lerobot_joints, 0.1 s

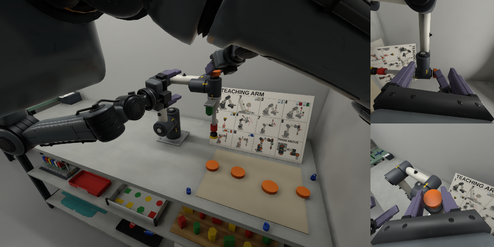R joints 34 57 -37 120 -45 -14 -108, 530 -141 411, 55 65 -53, 76 -65 0, 43. L joints -3 7 -69 114 61 -6 -109, 419 -42 375, 99 -14 3, -4 -8 100, 84. Torso joints 611. Base. Camera -113 -387 585, 74 44 -51, 49 -87 -5
{"right_j1.pos": 34.3, "right_j2.pos": 56.9, "right_j3.pos": -37.4, "right_j4.pos": 119.6, "right_j5.pos": -44.6, "right_j6.pos": -13.7, "right_j7.pos": -108.1, "right_grip.pos": 46, "left_j1.pos": -2.9, "left_j2.pos": 6.8, "left_j3.pos": -68.7, "left_j4.pos": 113.8, "left_j5.pos": 61.3, "left_j6.pos": -6.3, "left_j7.pos": -109.4, "left_grip.pos": 89, "t1.pos": 611.3, "forward.pos": 0.0, "left.pos": 0.0, "turn_left.pos": 0.0}

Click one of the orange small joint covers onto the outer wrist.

{"right_j1.pos": 33.5, "right_j2.pos": 57.1, "right_j3.pos": -37.5, "right_j4.pos": 119.7, "right_j5.pos": -43.8, "right_j6.pos": -13.7, "right_j7.pos": -108.8, "right_grip.pos": 35, "left_j1.pos": -2.9, "left_j2.pos": 6.8, "left_j3.pos": -68.7, "left_j4.pos": 113.8, "left_j5.pos": 61.3, "left_j6.pos": -6.4, "left_j7.pos": -109.4, "left_grip.pos": 89, "t1.pos": 611.3, "forward.pos": -0.1, "left.pos": 0.1, "turn_left.pos": 0.0}
